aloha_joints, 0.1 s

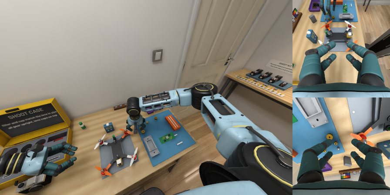R joints 80 37 -99 103 72 -76 -2, 467 -123 898, 11 -4 -99, 32 95 0, 45, tips 18 -29 131, 19 32 131, -19 33 132, -19 -32 131. L joints 56 81 -73 113 131 -57 9, 394 193 989, -1 -79 -62, -100 2 0, 26, tips 19 21 131, 19 -21 131, -19 -21 131, -19 21 131. Torso joints 749. Base. Camera 129 -35 1456, 67 -32 -67, -42 -91 0
[0.974, 1.410, -1.280, 1.974, 2.287, -0.988, 0.157, 0.23, 0.019, 0.021, 0.131, 0.019, -0.021, 0.131, -0.019, -0.021, 0.131, -0.019, 0.021, 0.131, 1.400, 0.646, -1.735, 1.793, 1.250, -1.333, -0.032, 0.40, 0.018, -0.029, 0.131, 0.019, 0.032, 0.131, -0.019, 0.033, 0.132, -0.019, -0.032, 0.131, 0.749, 0.000, 0.000, 0.000]

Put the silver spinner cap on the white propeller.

[0.974, 1.410, -1.280, 1.974, 2.288, -0.990, 0.158, 0.23, 0.019, 0.021, 0.131, 0.019, -0.021, 0.131, -0.019, -0.022, 0.131, -0.019, 0.022, 0.131, 1.425, 0.655, -1.762, 1.649, 1.258, -1.229, -0.371, 0.24, 0.019, -0.021, 0.131, 0.019, 0.023, 0.131, -0.019, 0.021, 0.132, -0.019, -0.023, 0.131, 0.748, 0.000, 0.000, 0.000]
